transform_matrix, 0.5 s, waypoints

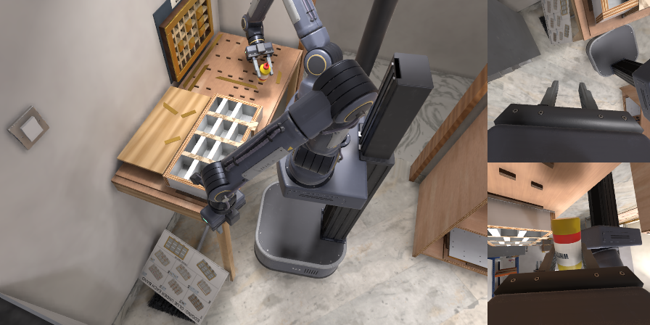R 276 -291 971, -39 77 -51, -89 -45 0, 43. L 279 424 1052, 0 -1 -100, -58 -81 1, 40. Base. Camera 151 770 1879, 12 -55 -83, -98 -19 -2
right matrix: 0.228 -0.892 -0.389 0.276 -0.452 -0.451 0.769 -0.291 -0.862 0.001 -0.507 0.971; gripper: 0.043
left matrix: 0.812 -0.584 -0.003 0.279 -0.584 -0.812 -0.006 0.424 0.001 0.007 -1.000 1.052; gripper: 0.040
base: 0.000 0.000 0.000

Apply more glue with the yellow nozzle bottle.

right matrix: 0.638 -0.562 -0.526 0.309 -0.429 -0.827 0.364 -0.277 -0.639 -0.006 -0.769 0.975; gripper: 0.036
left matrix: 0.812 -0.584 -0.003 0.279 -0.584 -0.812 -0.007 0.424 0.001 0.008 -1.000 1.052
